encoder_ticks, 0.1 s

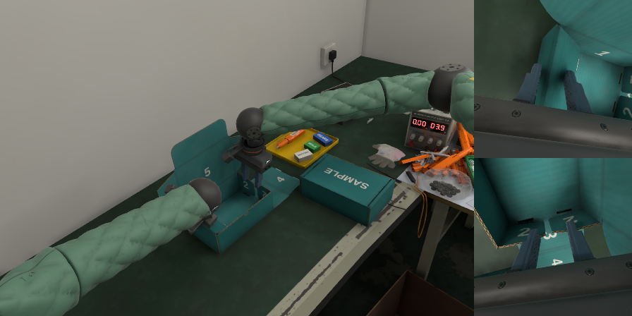R joints 83 43 -92 95 79 -79 -43, 845 -212 830, 12 1 -99, 99 11 12, 39. L joints 92 30 -108 105 54 -58 97, 828 0 825, 51 -16 -84, 9 -97 24, 34. Torso joints 601. Base. Camera 158 338 1557, 65 -48 -59, -65 -76 -10
2988,2539,1005,3134,2943,1145,1562,39,3089,2391,817,3237,2667,1389,3157,34,601,0,0,2048

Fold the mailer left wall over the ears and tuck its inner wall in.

2984,2539,1004,3132,2945,1147,1561,40,3096,2368,800,3223,2677,1349,3141,34,600,0,0,2048
